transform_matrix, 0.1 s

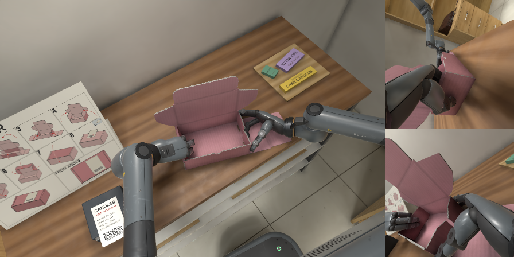R 499 -72 37, 3 96 -28, 99 -6 -11, 96, tips 14 -21 118, 31 126 113, 6 120 122, -12 40 107. L 537 126 42, 47 -34 -82, 32 93 -20, 9, tips 16 -32 122, 25 -58 122, 6 -56 123, -14 -43 57. Base. Camera 158 201 858, 46 -15 -88, -43 -90 -7
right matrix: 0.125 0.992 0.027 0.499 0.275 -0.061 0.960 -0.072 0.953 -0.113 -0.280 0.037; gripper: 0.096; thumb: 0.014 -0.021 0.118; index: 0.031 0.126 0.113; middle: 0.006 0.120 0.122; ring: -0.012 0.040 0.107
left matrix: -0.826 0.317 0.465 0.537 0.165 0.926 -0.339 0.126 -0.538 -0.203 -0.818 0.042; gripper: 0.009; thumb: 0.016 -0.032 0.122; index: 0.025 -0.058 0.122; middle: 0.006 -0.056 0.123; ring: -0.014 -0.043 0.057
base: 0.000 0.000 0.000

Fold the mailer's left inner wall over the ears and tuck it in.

right matrix: 0.132 0.991 0.023 0.498 0.265 -0.058 0.962 -0.069 0.955 -0.121 -0.271 0.032; thumb: 0.016 -0.008 0.124; index: 0.031 0.123 0.115; middle: 0.006 0.107 0.126; ring: -0.012 0.045 0.110
left matrix: -0.828 0.321 0.460 0.537 0.165 0.923 -0.346 0.120 -0.536 -0.210 -0.818 0.040; gripper: 0.000; thumb: 0.018 -0.046 0.121; index: 0.024 -0.049 0.118; middle: 0.006 -0.046 0.116; ring: -0.013 -0.043 0.056
